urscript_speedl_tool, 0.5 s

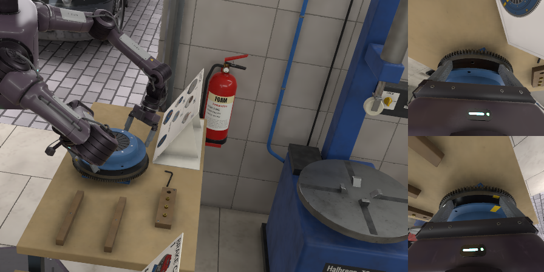R -281 1037 1455, 27 91 31, -77 2 63, 110. L -118 1033 1656, -28 90 -33, 77 1 -63, 110. Base. Camera 1119, 8 51 86, 99 -15 0

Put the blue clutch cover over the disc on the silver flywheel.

speedl(in_tool([0.007, -0.005, 0.004, 0.02, 0.05, 0.01]), a=5) # right
rq_move(1) # right
speedl(in_tool([0.007, 0.010, 0.019, 0.01, -0.05, 0.02]), a=5) # left
rq_move(0) # left
set_base([0.000, 0.000, 0.000])
